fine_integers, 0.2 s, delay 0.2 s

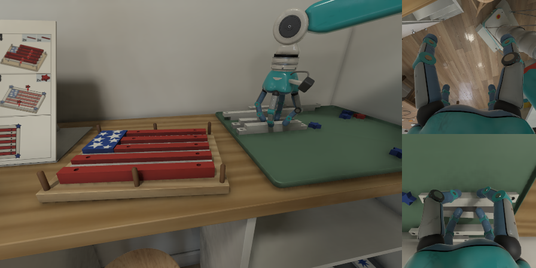R 392 -498 38, 1 -1 -100, 95 30 1, 42, tips 0 -27 123, 27 0 123, 0 28 123, -28 0 123. L 332 248 203, 0 0 -100, 0 -100 0, 126, tips 0 73 123, 73 0 123, 0 -73 123, -73 0 123. Base. Head -38 24. Camera 150 -57 202, 72 -56 -41, -62 -79 0
39236,-49761,3849,18557,25209,9,4175,0,-2732,12299,2743,0,12342,0,2783,12314,-2776,0,12290,33228,24849,20268,-31413,-3,30,12610,0,7273,12312,7280,0,12308,0,-7280,12308,-7278,0,12309,0,0,0,-6625,4203

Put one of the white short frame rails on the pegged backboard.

39266,-49777,3229,18557,25213,8,4196,0,-2752,12304,2726,0,12351,0,2707,12349,-2787,0,12285,33250,24854,20261,-31412,-4,19,12610,0,7274,12311,7282,0,12307,0,-7282,12307,-7281,0,12307,-1,-12,0,-6619,4204
